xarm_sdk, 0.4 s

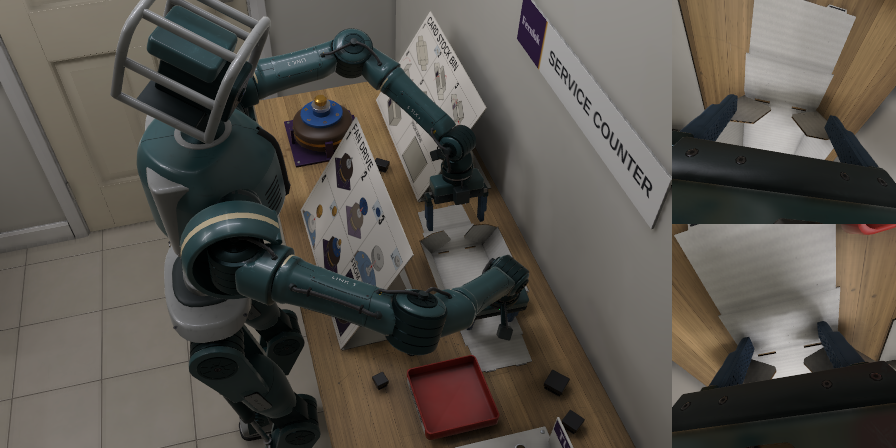R 534 -207 876, 0 20 -98, -100 1 0, 80. L 533 37 933, 0 -16 -99, 100 0 0, 110. Base. Camera 104 -1014 2153, 10 67 -74, 98 -20 -5
right.set_servo_cartesian([533.8, -206.7, 876.4, -179.9, 11.7, -90.3])
right.set_gripper_position(619)
left.set_servo_cartesian([533.4, 36.8, 932.6, -179.8, 8.9, 90.0])
left.set_gripper_position(850)
base.move(0.0, 0.0, 0.0)

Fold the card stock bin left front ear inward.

right.set_servo_cartesian([532.7, -207.1, 866.6, -179.7, 11.8, -90.1])
right.set_gripper_position(616)
left.set_servo_cartesian([534.1, 15.4, 959.1, -179.7, 4.1, 90.1])
